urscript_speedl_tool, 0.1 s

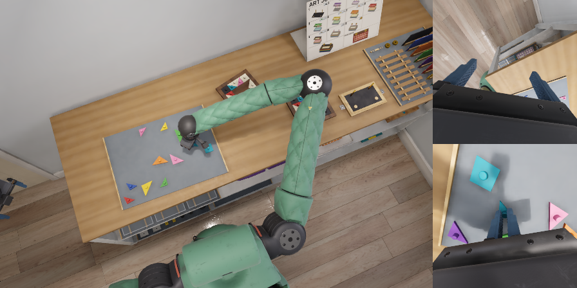R -118 1396 480, 0 100 0, -46 0 -89, 11. L -752 1177 182, 0 100 0, 34 0 94, 110. Camera 2222, -1 95 32, 100 1 0

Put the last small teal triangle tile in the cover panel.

speedl(in_tool([0.000, 0.002, -0.048, 0.00, 0.00, 0.00]), a=5) # right
rq_move(255) # right
speedl(in_tool([0.000, 0.000, 0.000, 0.00, 0.00, 0.00]), a=5) # left
rq_move(0) # left
